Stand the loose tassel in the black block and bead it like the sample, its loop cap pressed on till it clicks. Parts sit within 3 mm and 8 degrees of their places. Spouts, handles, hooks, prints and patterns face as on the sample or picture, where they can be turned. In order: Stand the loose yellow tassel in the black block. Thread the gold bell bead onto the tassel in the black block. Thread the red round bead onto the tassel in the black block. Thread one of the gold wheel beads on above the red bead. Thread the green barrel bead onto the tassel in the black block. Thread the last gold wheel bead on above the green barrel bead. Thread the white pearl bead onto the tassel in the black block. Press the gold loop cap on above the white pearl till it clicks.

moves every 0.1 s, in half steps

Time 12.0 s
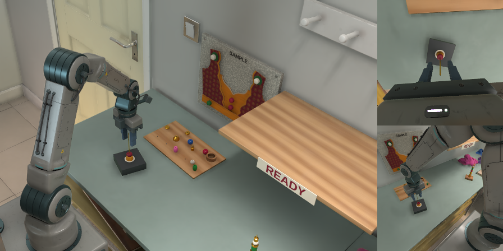C538 R450777576500600500569500428038e420663514

R522494518496484501500
R531494526491478502500
R540496534490472503500
R547502539488468504500
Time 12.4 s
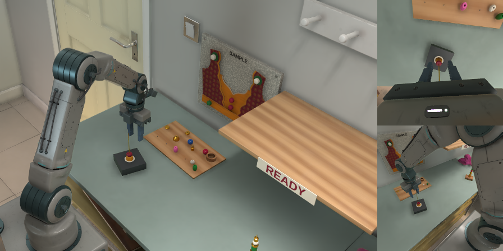C538 R456777582499600494580497441038e424666520

R550512540487464503500
R550520540487464503500
R548524541487464503500
R551526541488464502500
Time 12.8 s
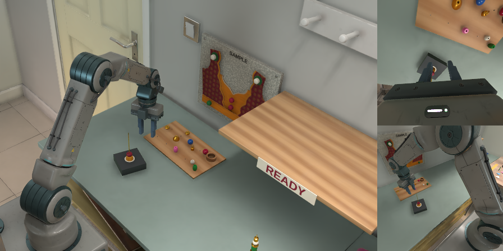C538 R466780590499599484593495463038e432675531

R551526539488464502500
R550524540487464503500
R550524540487464503500
R551526541487464503500
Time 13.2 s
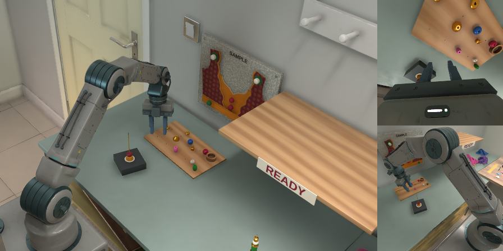C538 R476786599502597476599495488038e440687541

R551524539487464503500
R551524539490464503500
R550526540490464503500
R548528538488466502500
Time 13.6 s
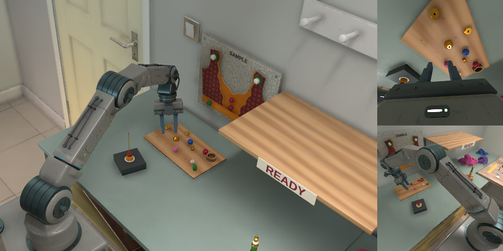C538 R486791607507595469599498514038e446702550

R539530533488470502500
R531526526491474502500
R521518517494482502500
R513512510497488500500
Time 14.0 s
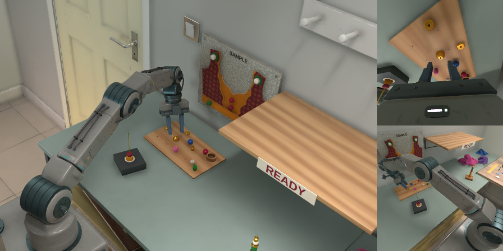C538 R492795612510593465595501530038e448716556

hold
R501502502
hold
R500500500
hold
R500504500
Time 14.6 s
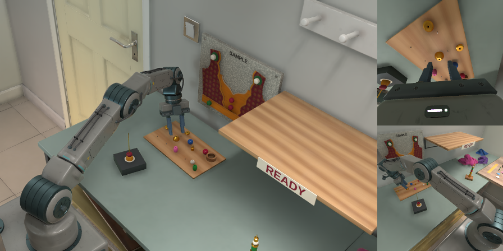C538 R493796612512593465595500531038e448718556

R500510500
R500520497
R500528497
R500530497
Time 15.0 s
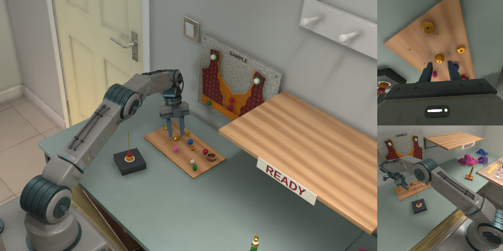C538 R493799612512593465595500531038e448719557

R500526500
R500514500
hold
R500500500500500500500
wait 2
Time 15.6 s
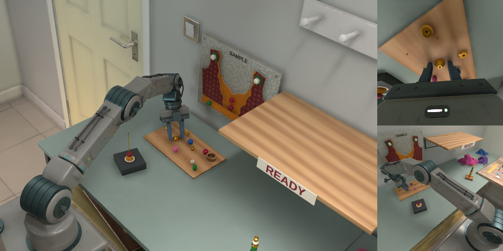C538 R493803612512593465595500531038e449721557

R500500500500500500462
hold
hold
hold
R500498500
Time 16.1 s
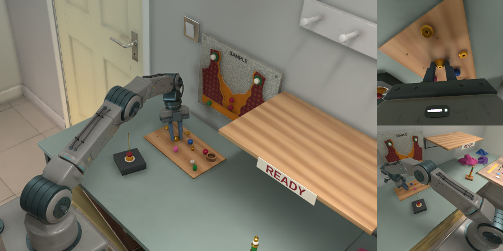C538 R493803612512593465595500531024e449721557

R500488500
R500474500
R496452498
R488436492
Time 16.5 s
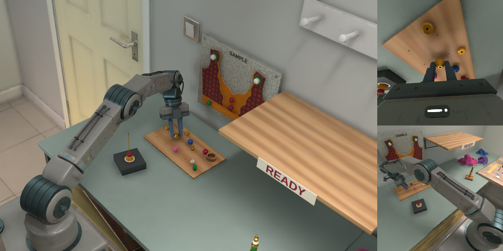C538 R493798612512593465595500531024e448718557

R470426478
R453424463
R436428451
R428432445
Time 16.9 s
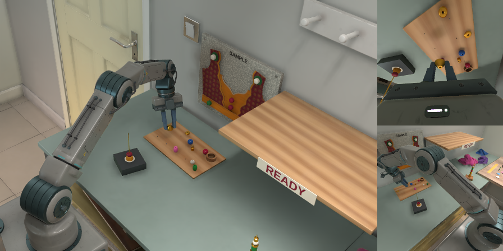C538 R484784605512593465595500531024e443700550

R425434445
R425434445
R425436445
R425438445
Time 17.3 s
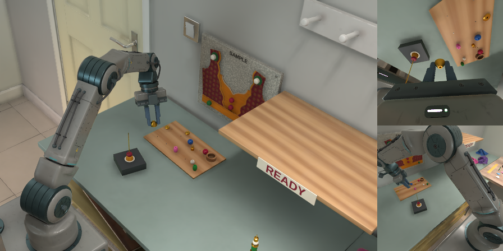C538 R469770594512593465595499531024e434681538

R426448446
R428464448
R433484451
R444498458
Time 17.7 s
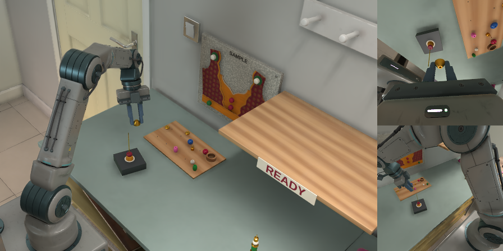C538 R455763583512593465595499531024e425670527

R459506468
R475506482
R488504492
hold
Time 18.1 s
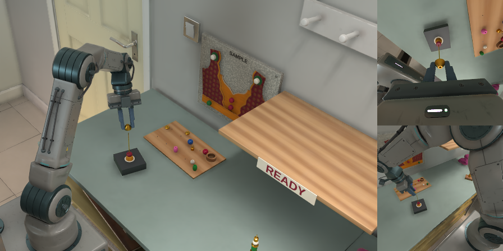C538 R449764578512593464595500531024e422667523

hold
R500500500
R500500497
R502502493
R504502492
R503502490
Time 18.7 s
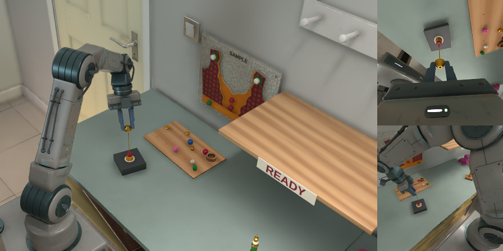C538 R449764577512593464595500531024e422667523

R503502490
R503504490
R505504491
R504504489
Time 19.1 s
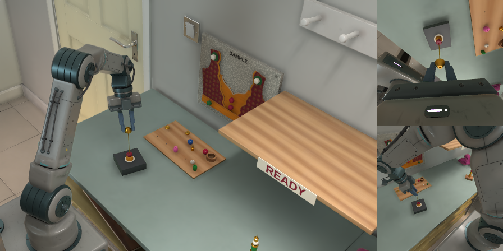C538 R450765575512593465595500531024e422667522

R502504493
R500508497
R500510500
R500512500
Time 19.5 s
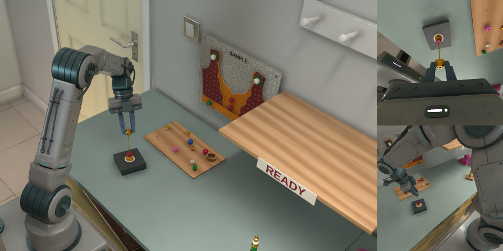C538 R450766575512593464595500531024e422667522

R500508500
hold
hold
R500502497
